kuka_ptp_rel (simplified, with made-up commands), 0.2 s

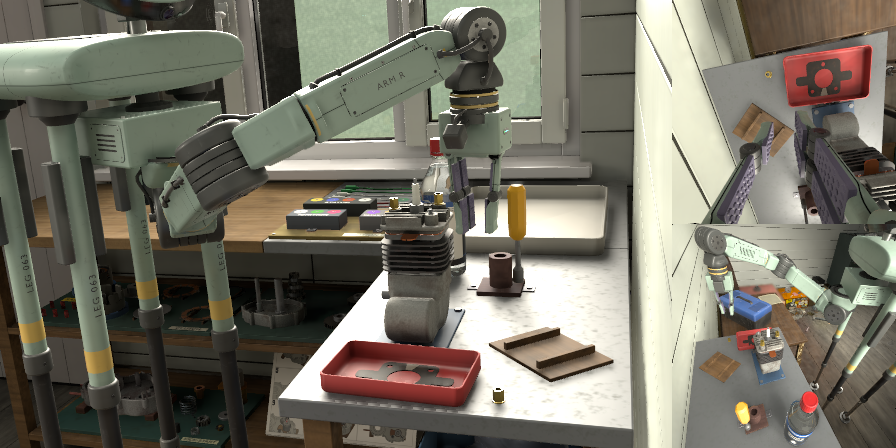R joints 34 110 -71 84 109 -110 -45, 734 101 241, 0 0 -100, -98 -20 0, 24. Torso joints 615. Base. Camera 1313 -813 536, -65 71 -26, 75 66 -8

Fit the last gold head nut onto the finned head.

PTP_REL {A1 1.47, A2 -2.49, A3 -4.08, A4 -0.36, A5 -2.52, A6 3.70, A7 -15.34}
